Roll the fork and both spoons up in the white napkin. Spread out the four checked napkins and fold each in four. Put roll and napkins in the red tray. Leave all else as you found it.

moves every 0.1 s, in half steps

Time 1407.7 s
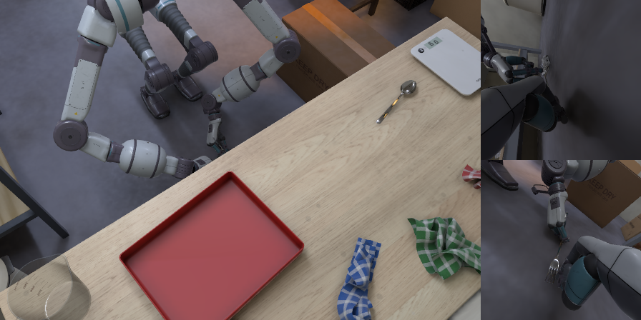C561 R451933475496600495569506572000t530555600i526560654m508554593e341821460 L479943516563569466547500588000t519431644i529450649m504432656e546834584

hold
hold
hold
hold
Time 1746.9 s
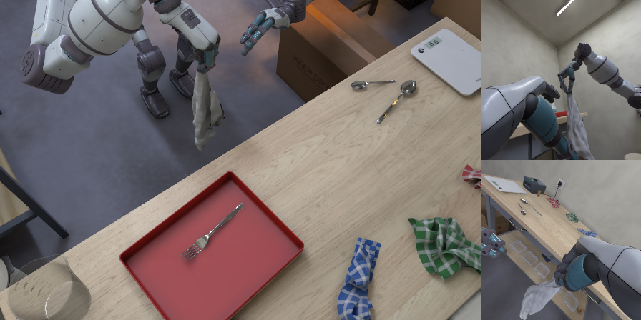C561 R473704435500600500578500437000t522554653i531564655m506559653e363721445 L501730479435538434494584554119t521514652i530370653m506370654e548757637

L522466460506476545500e507494489
L528484458512476543500e507494489
L530496461516476542500e507494489
L530514463522476540500
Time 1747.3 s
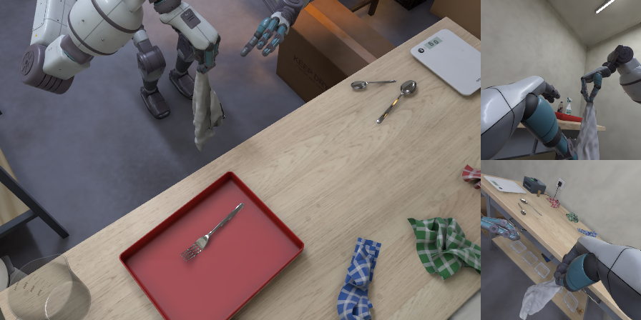C561 R473704435500600500578500437000t522554653i531564655m506559653e363721445 L506727471436526428464573558119t521514652i530370653m506370654e550754634

L525530466529476537500
L523544472531478531500e509490491
L518554478534482527500e509492493
L509562485536484525500e509492493
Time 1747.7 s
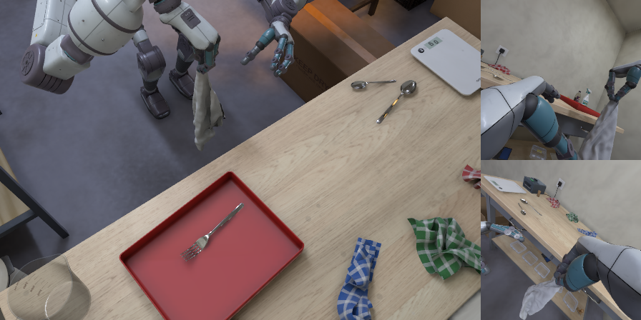C561 R473704436500600500578500437000t522554653i531564655m506559653e363721445 L511737464440528425438544565119t521514652i530370653m506370654e552753632

L503566490538486524500e509490493
L498566498536490519500e509490493
L496560504535494515500e509488493
L491558507531494511500
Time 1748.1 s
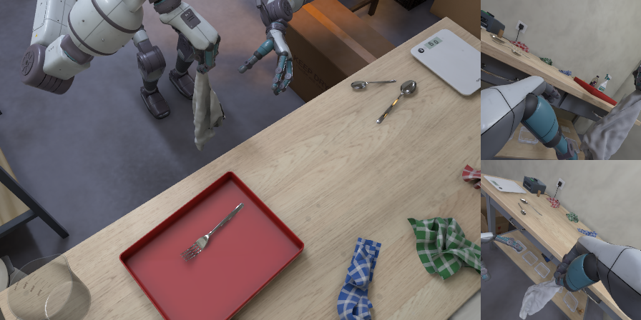C561 R473704435500600500578500437000t522554653i531564655m506559653e363721445 L510751464440538430430517569119t521514652i530370653m506370654e554751631

L491550507527496511500
L489544509523498508500
L493532509520500506500e509490495
L493524507516500503500
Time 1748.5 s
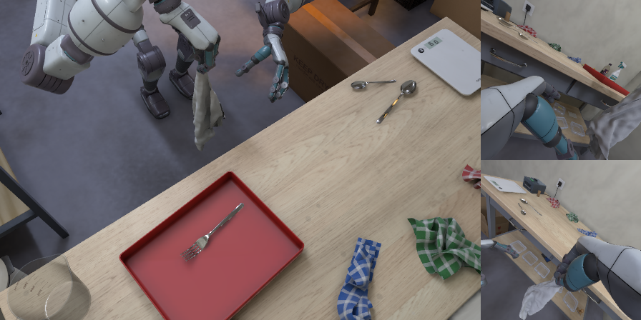C561 R473704435500600500578500437000t522554653i531564655m506559653e363721445 L508760466439545435428502570119t521514652i530370653m506370654e555749630

L496514504510500503500
L498506502
hold
hold
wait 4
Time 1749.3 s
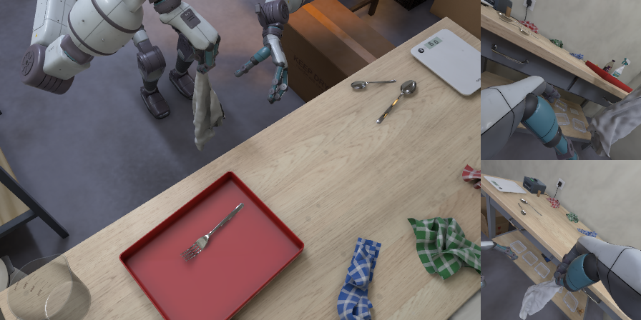C561 R473704436500600500578500437000t522554653i531564655m506559653e364721445 L508761467438547437428500570119t521514652i530370653m506370654e555749630

hold
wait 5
R502500500500494500500 L498500498t500499500i500505501m500502500
R502500500500486500500 L497500494t500496501i500509501m500505500
R502502498500478500500 L495502491t500493501i500511501m500508500
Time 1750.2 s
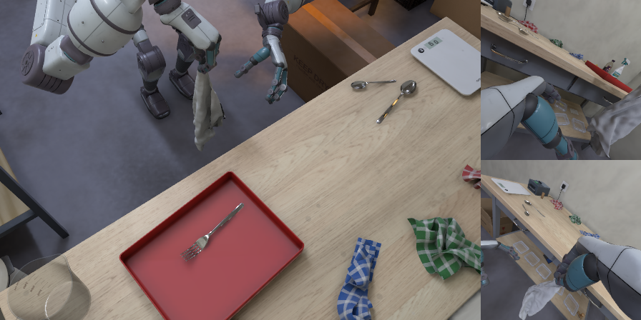C561 R473704436500600500581500441000t522554653i531564655m506559653e363721445 L507761466438547437428500570118t521512652i530375654m506372654e555749629

R500502498500474500500 L493502489t500491501i500510500m500510500
R502500498500472500500 L493502489t500490500i500510500m500511500
R502498498500470500500 L493502489t500490500i500510500m500511500
R502500500500466500500 L493504489t500489500i500510500m500511500
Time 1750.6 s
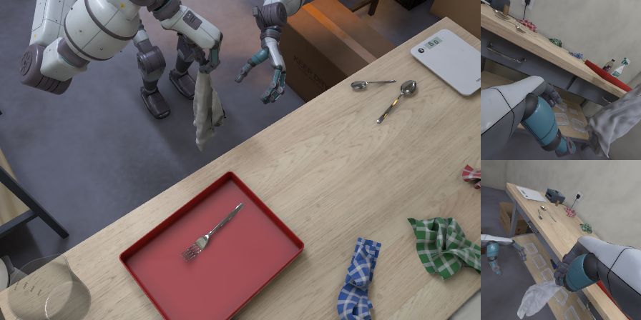C561 R474704435500600500592500461000t522554653i531564655m506559653e362722446 L506762464438547437428500570089t521498653i529391654m506387654e554751627

R502502500500464500500 L491502487t500489500i500511500m500511500
R502500498502464500500 L493502489t500489500i500511500m500511500
R502500498502464500500 L495502491t500489500i500505500m500510500
R504500498500464500500 L497502494t500491500i500504500m500505500
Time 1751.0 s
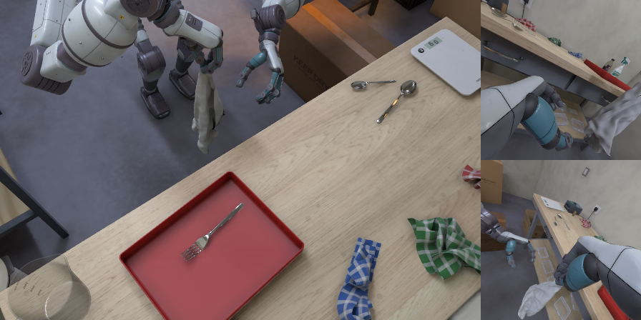C561 R474704435500600500599500487000t522554653i531564655m506559653e363722446 L504762462438547437428500570063t521484653i529402654m506401654e553752624

R504500498500466500500 L496502496t500497500m500504500
R504498498500466500500 Lt500497500
R502500498502466500500 Lt500497500i500503500
R502500498502466500500 L500500498t499500500i500501500
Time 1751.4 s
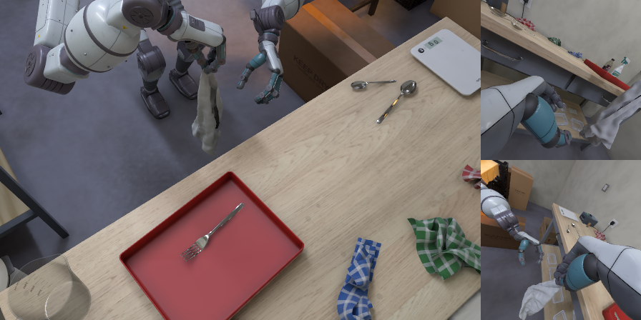C561 R475704435500600500599500512000t522554653i531564655m506559653e366722445 L504762461438547437428500570056t521480653i529405654m506403654e553753624

R502500498500466500500 Lt500498500i500502500m500501500
R502500500500464500500 L500500500500500498500t500501500i501499500
R504500500500462500500 Lt501500500
R504500498500464500500 Li500499500
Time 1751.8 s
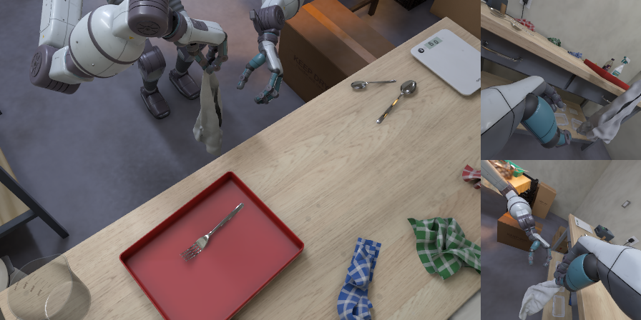C561 R476704435500600500592500538000t522554653i531564655m506559653e370721445 L504762461439547437428500570056t521480653i530404654m506404654e553753623

R502500498500466500500e513474491
R502500500500468502500e501466488
R500498498500474500500
R502500498502480500500e507482495
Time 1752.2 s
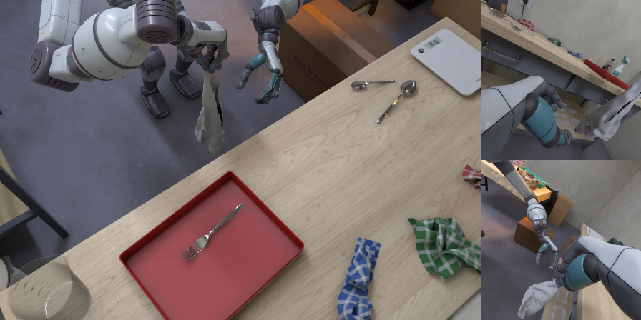C561 R476704434500600500582500557000t522554653i531564655m506558653e372716443 L504762461439547437428500570056t522480653i530404654m506404654e553753623

R502500498502484500500e503480494
hold
hold
hold
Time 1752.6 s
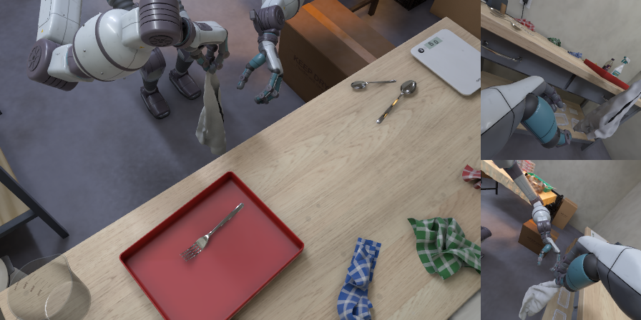C561 R476704434500600501579500561000t522554653i531564655m506558653e372714442 L504762461439547437428500570056t522480653i530404654m506404654e553753623

hold
hold
hold
R500500500500498500500
hold
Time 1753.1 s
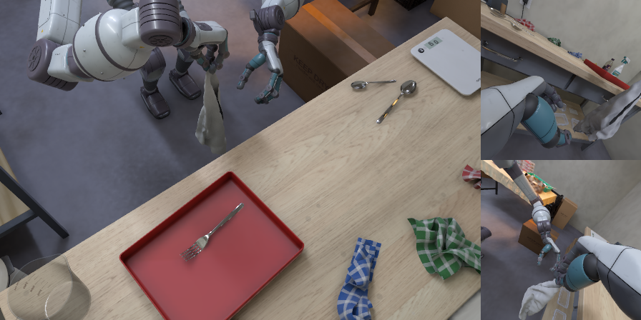C561 R476704434500600501579500561000t522554653i531564655m506558653e372714442 L504762461439547437428500570056t522480653i530404654m506404654e553753623

hold
L490496495498502502500t500498500i500502500m500501500
L479492490498504504500t500495500i500505500m500505500
L467492485498508504500t500492500i500508500m500508500
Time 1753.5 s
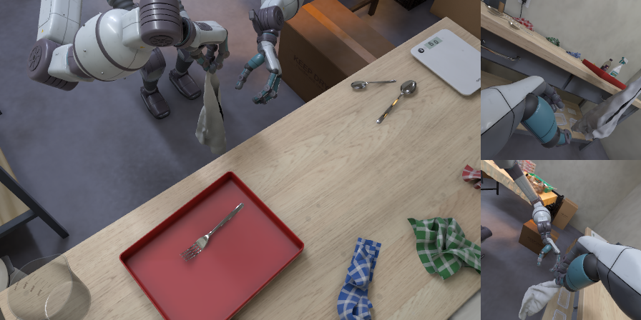C561 R476704434500600500579500562000t522554653i531564655m506558653e372714442 L503762460438546437429500570054t522479653i530405654m506405654e552754622

L463492482496508504500t499490500i500510500m500510500
L460492480496508504500t499489500i500511500m500511500e496504474
L460490480496508504500i500505500m500505500
L462490480498508504500t500497500i500504500m500504500
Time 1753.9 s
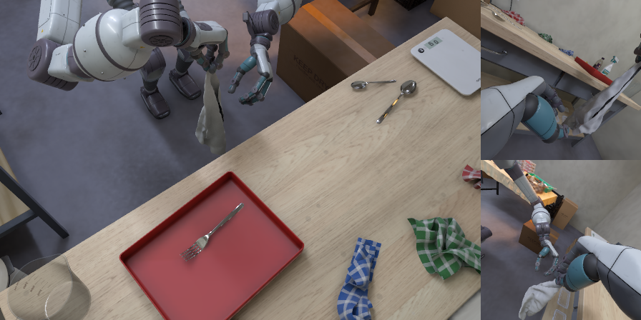C561 R476704434500600500579500562000t522554653i531564655m506558653e372714442 L494759456433543440434501575028t521466653i530418655m506418654e551755616

L463496482498506504500m500501500
L469498483t501493498i500506499m500503499
L475502484t500498500i500501500m500501500
L477504484t500495499i500503499m500502500
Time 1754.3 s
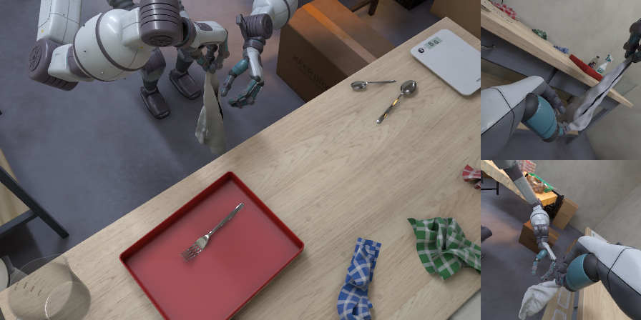C561 R476704434500600500579500562000t522554653i531564655m506558653e372714442 L487759453430541441436500577021t522462652i530422654m506420654e549758611

L479508486t500502501i500498501m500500501
L479508486
L481508488
L485508491i500499500e493506487
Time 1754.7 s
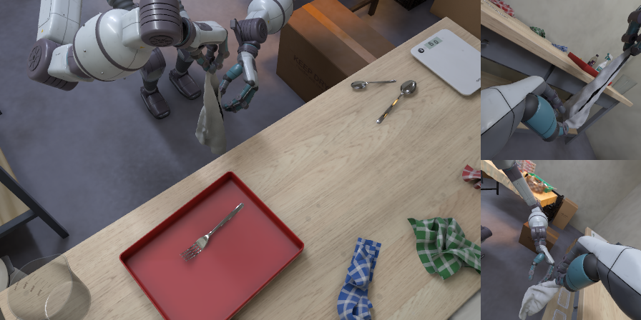C561 R476704434500600500579500562000t522554653i531564655m506558653e372714442 L482760450430541441436500577023t522463653i530420655m506420655e545761608

L491506493e499502492
L496504496e498500496
Le498500500
hold
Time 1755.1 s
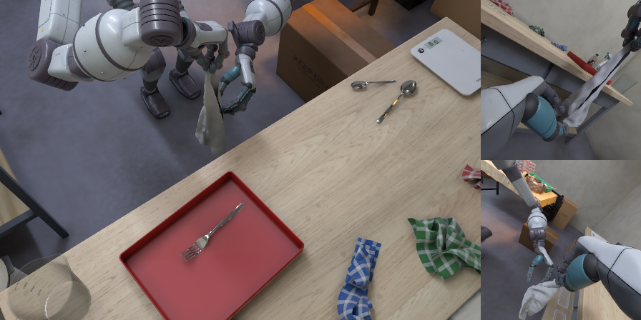C561 R476704434500600500579500562000t522554653i531564655m506558653e372714442 L481761449430541441436500577024t522464653i530420655m506420655e545761606

hold
hold
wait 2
L496502498
L492504495
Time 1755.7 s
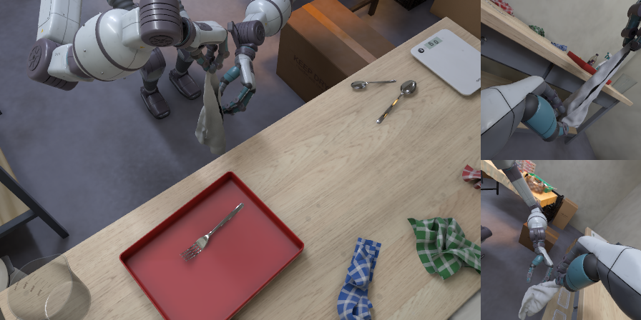C561 R476704434500600500579500562000t522554653i531564655m506558653e372714443 L481762449430541441436500577024t522464653i530420655m506420655e544762606

L489508493
L485508491
L483508490
L483508490
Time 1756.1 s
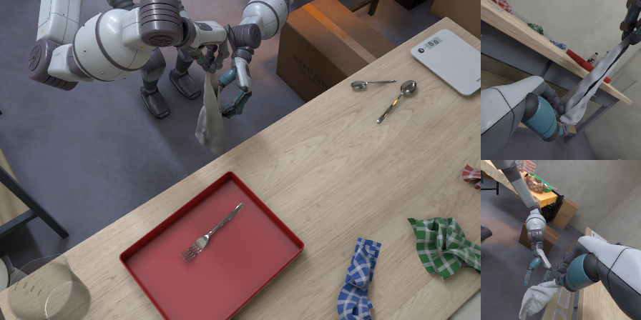C561 R476704434500600500579500562000t522554653i531564655m506558653e372714443 L478763447430541441436500577024t522464653i530420655m506420655e542764604

L485506491
L483504490
L485504491
L487504493
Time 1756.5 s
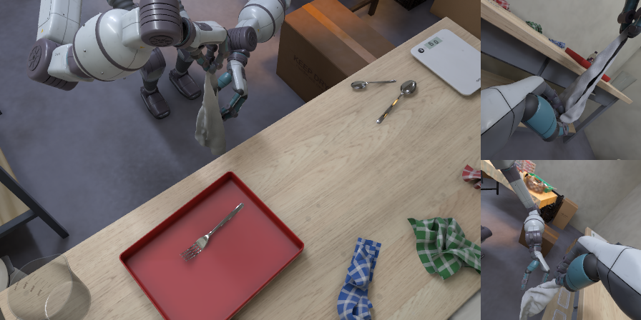C561 R476704434500600500579500562000t522554653i531564655m506558653e372714443 L474764445430541441436500577024t522464653i530420655m506420655e539766602

L492500495
hold
L500500500
hold
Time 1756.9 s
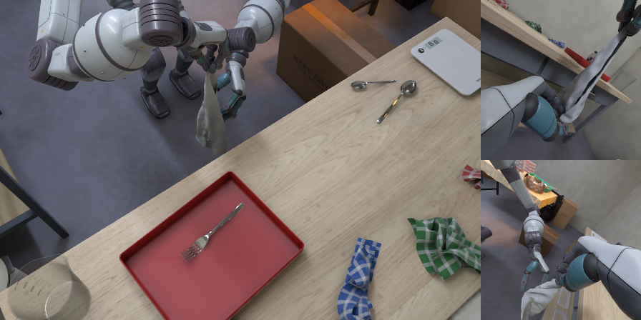C561 R476704434500600500579500562000t522554653i531564655m506558653e372714443 L474764444430541441436500576024t522464653i530420655m506420655e538767601

hold
Lt500498500i500503500m500502500
Lt500495500i500506500m500505500
Lt500495500i500506500m500506500
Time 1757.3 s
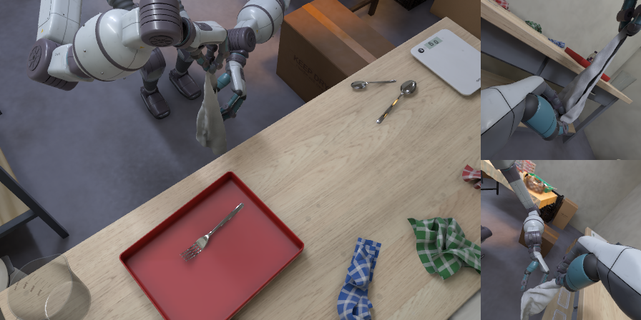C561 R476704434500600501579500562000t522554653i531564655m506558653e372714443 L474764444430541441436500576017t522461653i530424655m506423655e538767601

Lt500495500i500506500m500506500
Lt500495500i500506500m500506500
Lt500495500i500506500m500506500
Lt500495500i500507500m500506500
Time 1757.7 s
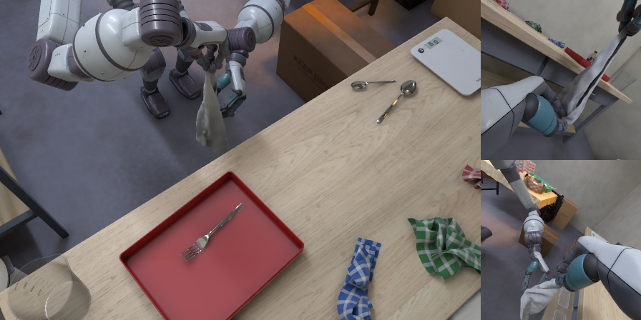C561 R476704434500600501579500562000t522554653i531564655m506558653e372714443 L474764444430541441436500576004t522455653i530431655m506431655e538767601

Lt500495500i500507500m500506500
Lt499495500i500507499m500506500
Lt500495500i500506499m500506500
Lt500493499
